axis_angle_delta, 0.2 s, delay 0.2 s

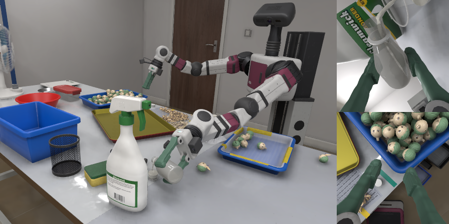R 661 -187 107, 41 9 -91, -28 -93 -22, 40. L 633 640 68, 59 73 -35, -42 -9 -90, 40. Camera 704 1179 402, -12 -94 -31, -99 11 5

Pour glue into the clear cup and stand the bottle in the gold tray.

right position: 0.0 0.0 0.0
left position: 0.0 0.1 -1.5; rotation: -0.91 -0.41 0.00 11.8; gripper: 3.1
